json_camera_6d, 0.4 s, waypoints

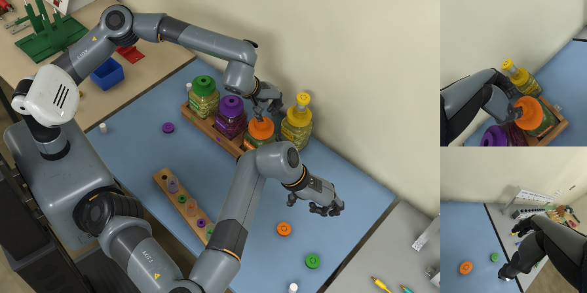R 225 144 1084, -2 60 80, 99 14 -7, 85, tips 17 -4 124, 28 97 125, 6 98 124, -13 40 66. L 137 -97 1307, -1 59 81, -81 47 -35, 30, tips 17 -24 123, 26 -70 125, 6 -70 125, -13 -41 64. Base. Camera 1207, 1 -59 -81
{"right": {"position": [0.225, 0.144, 1.084], "rotation": [0.152, -0.790, 0.594, 0.988, 0.136, -0.072], "gripper": 0.085, "thumb": [0.017, -0.004, 0.124], "index": [0.028, 0.097, 0.125], "middle": [0.006, 0.098, 0.124], "ring": [-0.013, 0.040, 0.066]}, "left": {"position": [0.137, -0.097, 1.307], "rotation": [0.589, 0.653, -0.476, -0.808, 0.471, -0.354], "gripper": 0.030, "thumb": [0.017, -0.024, 0.123], "index": [0.026, -0.070, 0.125], "middle": [0.006, -0.070, 0.125], "ring": [-0.013, -0.041, 0.064]}, "base": [0.000, 0.000, 0.000]}

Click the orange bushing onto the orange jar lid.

{"right": {"position": [0.226, 0.144, 1.084], "rotation": [0.152, -0.789, 0.595, 0.988, 0.136, -0.072], "gripper": 0.085, "thumb": [0.017, -0.004, 0.124], "index": [0.028, 0.097, 0.125], "middle": [0.006, 0.098, 0.124], "ring": [-0.013, 0.040, 0.066]}, "left": {"position": [0.146, -0.099, 1.319], "rotation": [0.589, 0.653, -0.476, -0.808, 0.471, -0.353], "gripper": 0.030, "thumb": [0.017, -0.023, 0.123], "index": [0.026, -0.070, 0.125], "middle": [0.006, -0.070, 0.125], "ring": [-0.013, -0.040, 0.066]}, "base": [0.000, 0.000, 0.000]}
